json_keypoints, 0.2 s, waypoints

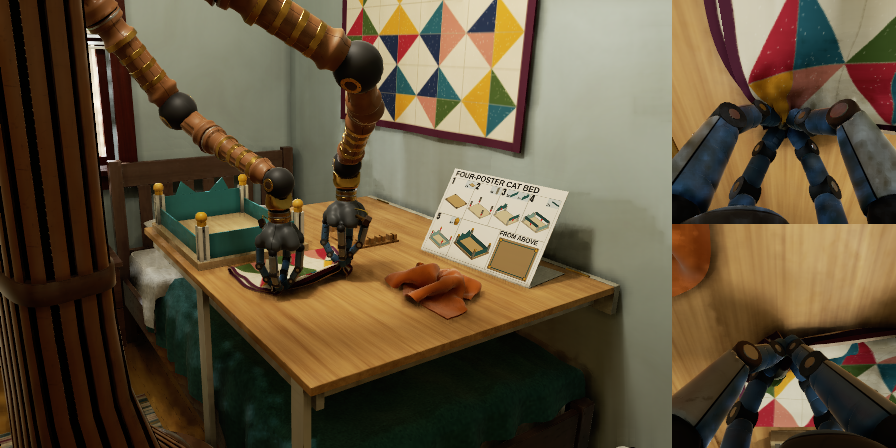R 629 -212 63, 0 0 -100, -54 84 0, 7, tips 0 -4 179, 10 3 184, -1 23 178, -12 -2 176. L 419 -175 32, 0 0 -100, 84 55 0, 8, tips 0 17 175, 18 1 178, 0 -11 178, -12 5 179. Base. Camera -493 -1335 645, 67 69 -29, 72 -69 2
{"right": {"points": [629.8, -212.4, 183.3, 636.8, -223.7, 63.3, 622.0, -200.9, 63.4], "thumb": [0.0, -4.3, 178.7], "index": [9.6, 2.6, 183.6], "middle": [-1.0, 22.5, 178.1], "ring": [-12.3, -1.7, 176.4]}, "left": {"points": [418.8, -175.5, 152.0, 430.9, -167.8, 32.1, 407.7, -183.0, 32.0], "thumb": [0.0, 16.6, 175.5], "index": [17.5, 0.8, 178.1], "middle": [0.1, -10.8, 178.1], "ring": [-11.9, 4.9, 178.7]}, "base": [0.0, 0.0, 0.000]}

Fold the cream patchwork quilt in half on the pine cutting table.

{"right": {"points": [616.7, -212.5, 173.0, 621.9, -220.7, 53.0, 611.0, -204.0, 53.0], "thumb": [0.0, 20.3, 160.7], "index": [-37.7, -0.3, 149.8], "middle": [-0.1, -11.7, 155.3], "ring": [18.9, -0.4, 154.4]}, "left": {"points": [405.2, -173.1, 151.4, 413.1, -168.1, 31.4, 396.4, -179.1, 31.5], "thumb": [0.0, -0.9, 164.1], "index": [-18.4, -0.4, 153.8], "middle": [0.2, 22.8, 151.8], "ring": [23.8, 0.4, 151.3]}}
